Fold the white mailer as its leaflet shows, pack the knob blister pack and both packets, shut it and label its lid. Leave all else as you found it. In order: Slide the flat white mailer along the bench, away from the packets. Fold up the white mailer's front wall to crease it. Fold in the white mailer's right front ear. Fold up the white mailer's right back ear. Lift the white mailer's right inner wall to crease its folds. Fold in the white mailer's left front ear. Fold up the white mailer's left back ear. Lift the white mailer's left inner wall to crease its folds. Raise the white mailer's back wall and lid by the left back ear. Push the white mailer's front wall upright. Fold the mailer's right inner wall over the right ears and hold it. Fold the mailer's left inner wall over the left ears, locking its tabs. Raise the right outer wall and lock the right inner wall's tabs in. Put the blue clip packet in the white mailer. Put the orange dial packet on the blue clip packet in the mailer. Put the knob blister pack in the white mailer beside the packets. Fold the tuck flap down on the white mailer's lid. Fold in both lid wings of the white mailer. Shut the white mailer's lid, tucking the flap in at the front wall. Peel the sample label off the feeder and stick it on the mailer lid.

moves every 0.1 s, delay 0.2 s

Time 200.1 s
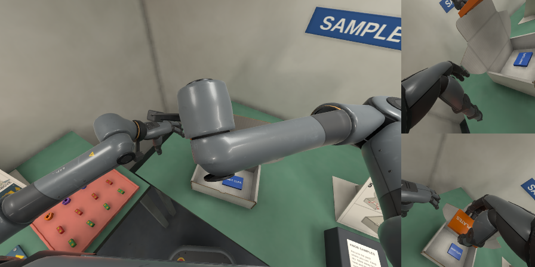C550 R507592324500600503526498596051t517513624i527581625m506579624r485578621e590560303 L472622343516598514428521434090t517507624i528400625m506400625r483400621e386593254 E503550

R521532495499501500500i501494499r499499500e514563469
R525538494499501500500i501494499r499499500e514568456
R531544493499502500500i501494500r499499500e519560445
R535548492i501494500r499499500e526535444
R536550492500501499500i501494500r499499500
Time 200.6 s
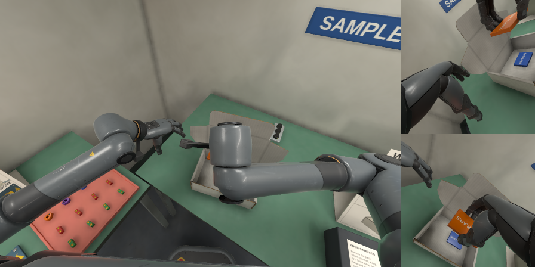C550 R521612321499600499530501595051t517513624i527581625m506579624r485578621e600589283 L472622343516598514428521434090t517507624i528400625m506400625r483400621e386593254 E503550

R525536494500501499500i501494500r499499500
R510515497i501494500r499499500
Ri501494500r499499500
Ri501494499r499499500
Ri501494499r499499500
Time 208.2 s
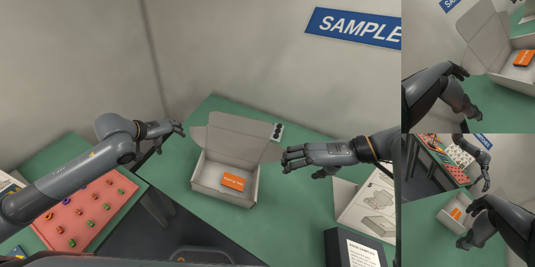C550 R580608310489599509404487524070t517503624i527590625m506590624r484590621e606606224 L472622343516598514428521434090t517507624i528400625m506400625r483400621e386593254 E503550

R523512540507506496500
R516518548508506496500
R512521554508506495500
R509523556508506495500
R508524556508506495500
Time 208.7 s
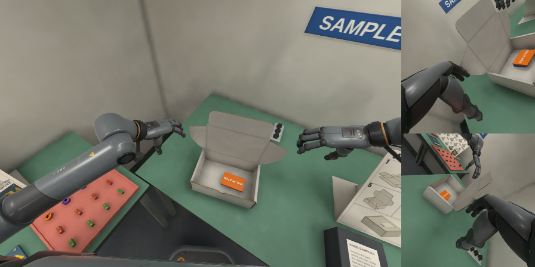C550 R594612332495597523406488532070t517503624i527590625m506590624r484590621e612600234 L473622343516598514428521434090t517507624i528400625m506400625r483400621e386593254 E503550

R508524557509507495500
R508523557509507494500
R507523557509506494500
R507524557509506495500
R507524557509506495500
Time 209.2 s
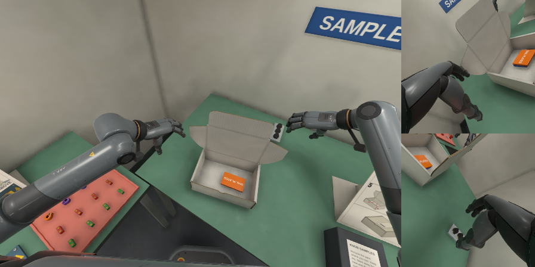C550 R600624363507593536409491541070t517503624i527590625m506590624r484590621e609601254 L472622343516598514428521434090t517507624i528400625m506400625r483400621e386593254 E503550

R504519546507505495500
R500510523
R497502505
hold
R497500498
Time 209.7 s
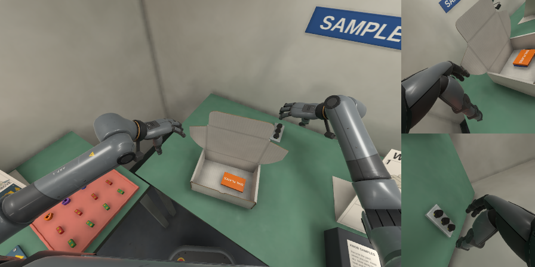C550 R605633385516588544413492548070t517503624i527590625m506590624r484590621e604600266 L473622342516598514428521434090t517507624i528400625m506400625r483400621e386593253 E503550

hold
hold
R497501499
R497501499
hold
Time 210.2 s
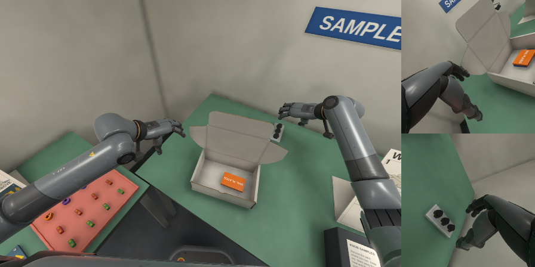C550 R604633385516588545412492548070t517503624i527590625m506590624r484590621e603600266 L472622343516598514428521434090t517507624i528400625m506400625r483400621e386593254 E503550

hold
R494520503503502506500
R488538507506503511500
R489542506505503510500
R494535503503502506500
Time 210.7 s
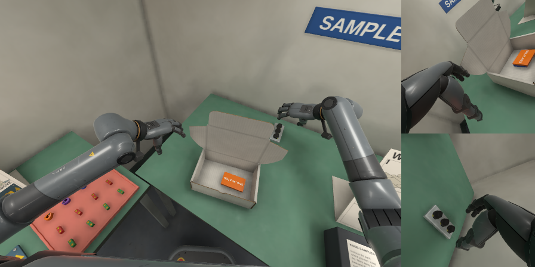C550 R602639387511588547414485549070t517503624i527590625m506590624r484590621e600603267 L473622343516598514428521434090t517507624i528400625m506400625r483400621e386593254 E503550

R497530500
R498526498
R498516498
hold
L500501499
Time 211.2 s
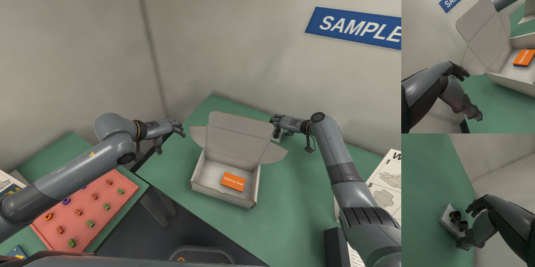C550 R599655389505586550417476550070t516503624i527590625m506590624r484590621e595606269 L472622343516598514428521434090t517507624i528400625m506400625r483400621e386593254 E503550

hold
R500499498
R500486499t501501499
R501470499
R503462497500500498500t501500500
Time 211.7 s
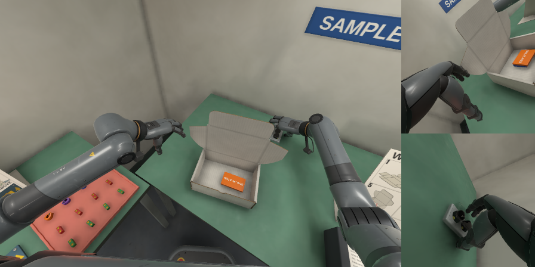C550 R599653389506587550416477550070t516503624i527590625m506590624r484590621e595606268 L473622343516598514428521434090t517507624i528400625m506400625r483400621e386593254 E503550

R505463494498499496500t500499500
R509465492496497492500
R512469491495496489500
R508482494496498493500
R503494497
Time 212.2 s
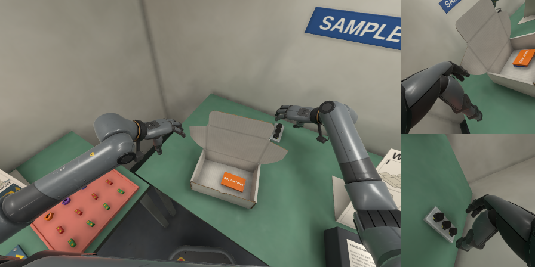C550 R603634386514588546413489548070t517503623i527590625m506590624r484590621e603601266 L473622343516598514428521434090t517507624i528400625m506400625r483400621e386593254 E503550

R500500498500500500500
R499500499
hold
hold
R499500498
R500499498
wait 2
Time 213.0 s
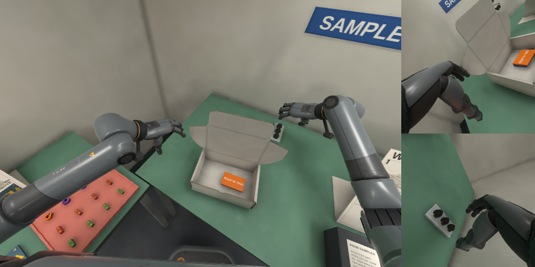C550 R604633386516588545412491548070t517503623i527590625m506590624r484590621e603600267 L473622343516598514428521434090t517507624i528400625m506400625r483400621e386593254 E503550

hold
R493519503503502506500
R488538507505503511500
R489543506505503509500
R493536503503502505500
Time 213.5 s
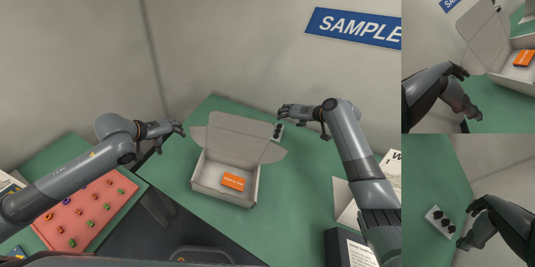C550 R602640388509587548415482549070t517503623i527590625m506590624r484590621e600603267 L473622343516598514428521434090t517507624i528400625m506400625r483400621e386593254 E503550

R496531500502501503500
R498525498
R499515498
R499505498
hold
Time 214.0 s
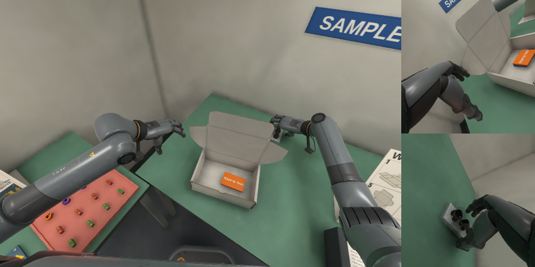C550 R600655389505586551417476550070t517503623i527590625m506590624r484590621e595606269 L473622343516598514428521434090t517507624i528400625m506400625r483400621e386593254 E503550

hold
hold
Rt501501501
R500500499
hold
hold
R500501498t501500500
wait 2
R500485499
R500469499500500500500
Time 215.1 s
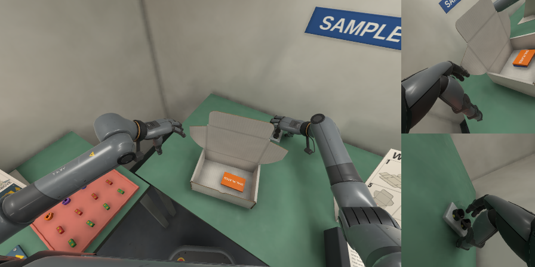C550 R600655389506586550417476550069t517504624i527590625m506590624r484590621e595606269 L473622343516598514428521434090t517507624i528400625m506400625r483400621e386593254 E503550

R502461498499500498500
R504464494498499495500
R510465492496497492500
R513469491495496490500
R508481494496498493500
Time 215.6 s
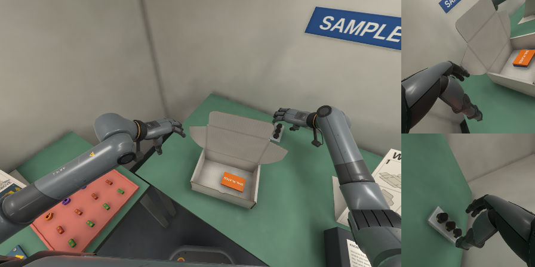C550 R602639388510587548415482549069t517504624i527590625m506590624r484590621e601602266 L473622343516598514428521434090t517507624i528400625m506400625r483400621e386593254 E503550

hold
R499500498
hold
R499503499501500501500
R493519503503502506500
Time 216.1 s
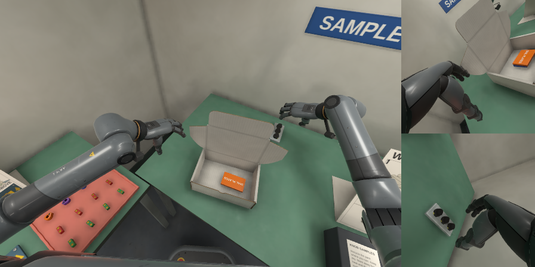C550 R605632385516588544413491548070t517504624i527590625m506590624r484590621e604600266 L473622343516598514428521434090t517507624i528400625m506400625r483400621e386593254 E503550

R487536506505503510500
R488541505505503509500
R493536502504502506500
R496531500
R498526498
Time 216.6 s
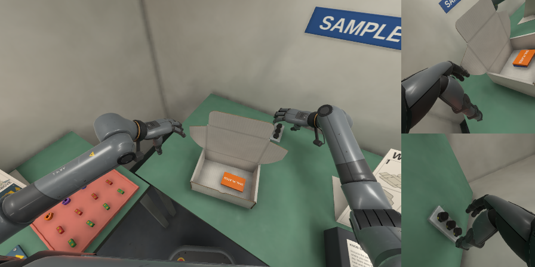C550 R601647388507587549416478550070t517504624i527590625m506590624r484590621e597605267 L473622343516598514428521434090t517507624i528400625m506400625r483400621e386593254 E503550

R499515498
hold
hold
Rt500500499
Rt500501499i500499499m500497500r500498500
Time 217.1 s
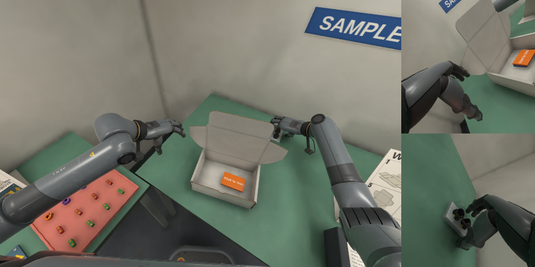C550 R600655389506586550417477550070t517504624i527590625m506590624r484590621e596606269 L473622343516598514428521434090t517507624i528400625m506400625r483400621e386593254 E503550

Rt500504500i500497500m500495500r500496500
Rt500507500i500496500m500495500r500496500
Ri499495500m500495500r500495500
Rt500505500i500496500m500495500r500495500
Rt500505500i500495500m500495500r500495500
Rt500505500i500495500m500495500r500495500
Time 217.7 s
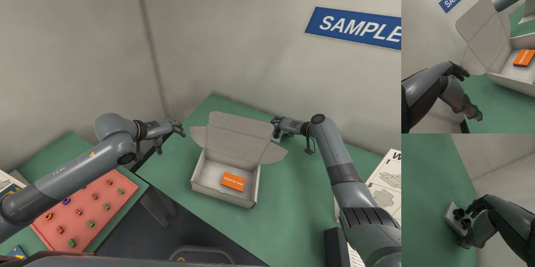C550 R600655389506586550417477550058t517510623i527585625m506584624r484584621e595606268 L473622343516598514428521434090t517507624i528400625m506400625r483400621e386593254 E503550

Ri500495500m500495500r500495500
Rt500499500i500495500m500501500r500495500
Ri500495500m500501500r500495500
Ri500495500r500495500
Rt500503500i500499500m500499500r500497500
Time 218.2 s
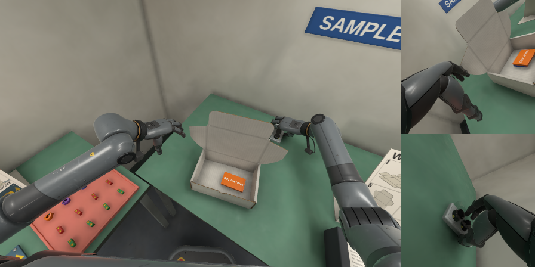C550 R600655389506586550417476550050t517512623i526578625m506581625r485577621e595606268 L473622343516598514428521434090t517507624i528400625m506400625r483400621e386593254 E503550

Rt500508500i500498500m500497500
Rt500510499
Ri500497499
Rt501509499i500495499m500497499r500497499
Rm500496499
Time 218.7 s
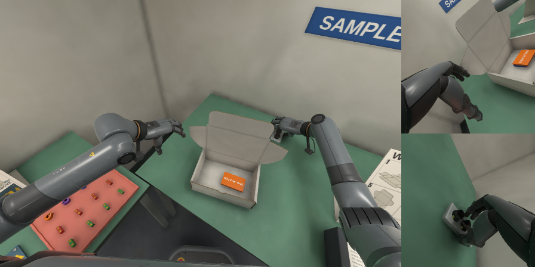C550 R600655389506586550417476550048t517514623i526577625m506580625r485574621e595606269 L473622343516598514428521434090t517507624i528400625m506400625r483400621e386593254 E503550

hold
Rr500498500
L496501500
R499495498 L478501506500503500500
R499488498 L458500512501507499500
R499475499 L448499515501508498500
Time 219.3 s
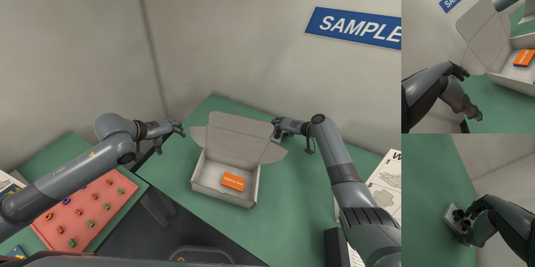C550 R600655389506586550417476550047t517514623i526576625m506579624r485574621e595606268 L471622343516598514428521434090t517507624i528400625m506400625r483400621e384590253 E503550

R499463499500501500500 L447498515501508498500e490478500
R498452498 L448498515501508498500
R497447496500502502500 L449499514501508499500
R491445494499504504500 L449499515501508499500
R484445491498506506500e503498500 L453499513501508498500
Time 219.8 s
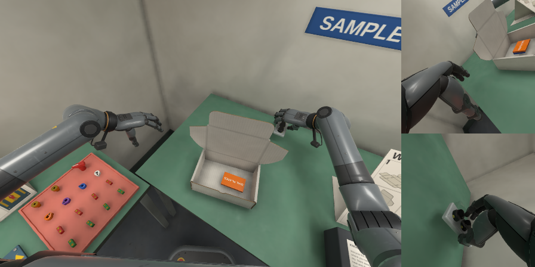C550 R600637388506586550417476551047t517514623i526576625m506579624r485574621e601603265 L444621352520597513420524446090t517507624i528400625m506400625r483400621e378578251 E503550

R477446487498509508500e499502499 L471500507
R472446484498511510500 L490501501500502500500
R470445482497512511500
R470446482497513512500
R469445483497513512500
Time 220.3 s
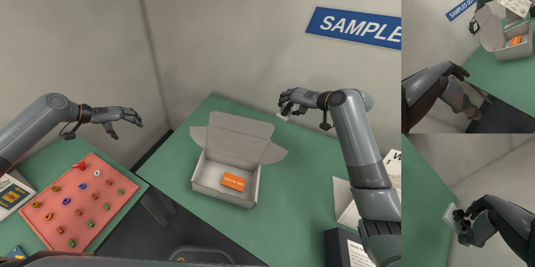C550 R589607382502589546430468564047t517514623i526576625m506579624r485574621e602604261 L429621357523596512415526454090t517507624i528400625m506400625r483400621e379580253 E503550

R468446483497513512500
R468446482497512512500e490497521
R469446482497512512500
R469446482497513512500
R471450483497512511500
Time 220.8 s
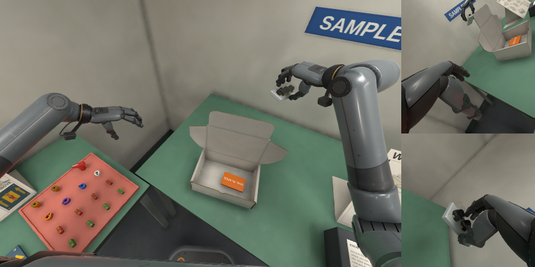C550 R572578372493590542455459580047t517514623i526576625m506579624r485574621e598604268 L429621357523597512415526454090t517507624i528400625m506400625r483400621e379580253 E503550

R482469489498507507500t499509500m500498500r500497499
R493490496
R500500499500500500500
hold
B499500499
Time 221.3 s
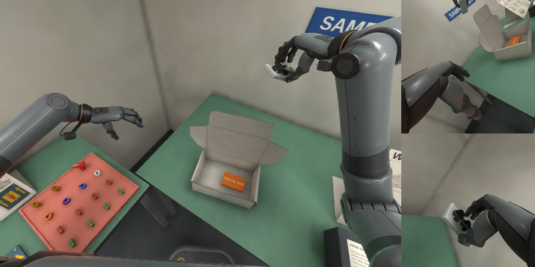C550 R562561367487591540472458586047t517514624i526576625m506579625r485573621e597600276 L429621357523597512415526454090t517507624i528400625m506400625r483400621e379580253 E503550

B492500494
L499500498 B478500484
B463501473
R502497491 L501496493 B451502464
L502496493 B445502459
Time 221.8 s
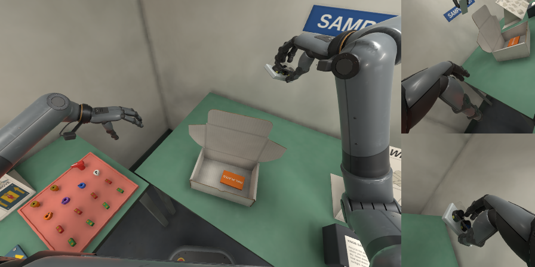C551 R563562367487591540472459587047t516514624i526576625m506579625r485574621e598600270 L429622356523597511415526453090t517507624i528400625m506400625r483400621e380579250 E503550

B444502460
R498501500 B447502463
B455501470
B468501479
B483500489
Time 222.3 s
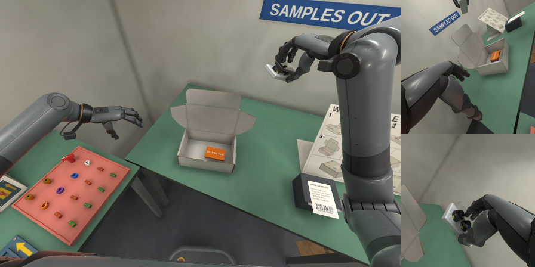C550 R563561367487591541472457586047t516514624i526576625m506579625r485574621e597600273 L429620357523597512415526454090t517507624i528400625m506400625r483400621e379580253 E503550

R499502506 L499502504
hold
hold
hold
hold
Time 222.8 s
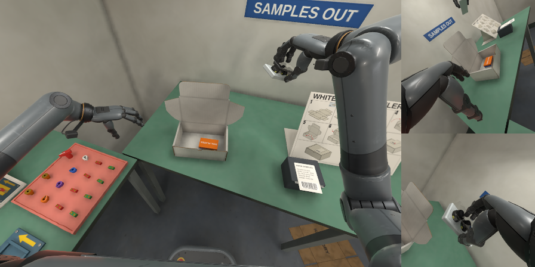C550 R563562370487591540472458586047t516514624i526576625m506579625r485574621e596599278 L429621359523597512415526453090t517507624i528400625m506400625r483400621e380580257 E503550

Rt501509499r500498500
hold
hold
hold
R497501496500499500500
